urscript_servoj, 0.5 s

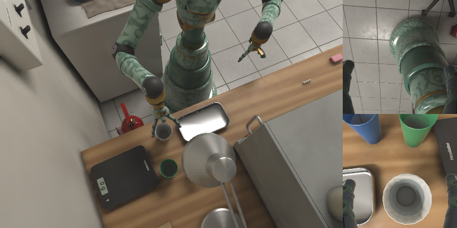R joints 15 45 1 110 38 -78 107, 441 -328 121, 64 -4 -76, -6 -100 0, 83, tips 0 -50 97, 0 50 97. L joints 9 39 -31 132 39 -111 140, 249 151 18, 0 0 -100, 0 -100 0, 83, tips 0 50 96, 0 -49 97. Torso joints 453. Camera 663 -399 941, -31 13 -94, 40 92 -1
servoj([0.2598, 0.7812, 0.0210, 1.9198, 0.6640, -1.3632, 1.8617]) # right
rq_move(0) # right
set_thumb([0.000, -0.050, 0.097]) # right
set_index([0.000, 0.050, 0.097]) # right
servoj([0.1553, 0.6741, -0.5432, 2.3060, 0.6792, -1.9321, 2.4459]) # left
rq_move(0) # left
set_thumb([0.000, 0.050, 0.096]) # left
set_index([0.000, -0.049, 0.097]) # left
set_torso([0.453])

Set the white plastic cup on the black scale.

servoj([0.1084, 0.8274, 0.1501, 2.0206, 0.7407, -1.3579, 1.8382]) # right
servoj([0.1573, 0.6730, -0.5439, 2.3037, 0.6793, -1.9325, 2.4451]) # left
